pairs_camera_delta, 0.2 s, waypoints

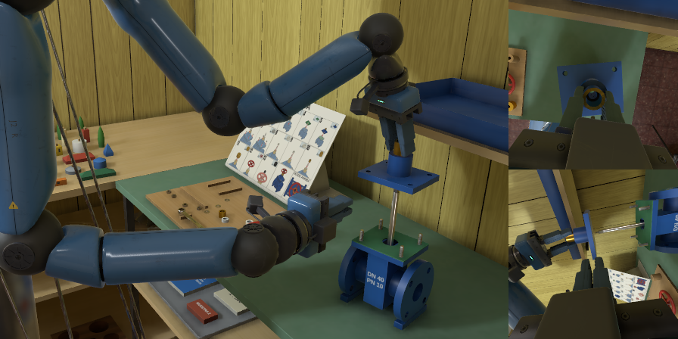R 153 63 1014, 69 -25 68, -2 93 36, 7. L 277 -46 1109, 27 82 51, 52 32 -79, 29. Base. Camera 1497, 2 -93 -37

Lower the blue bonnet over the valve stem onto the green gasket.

R: position x=-1 y=-1 z=+0 rotation rx=+0.0 ry=+0.1 rz=-0.1 grip=+2 | L: position x=-2 y=+8 z=+4 rotation rx=+0.1 ry=+0.1 rz=-0.2 grip=-10 | base forward=+0 left=+0 turn_left=+0.0
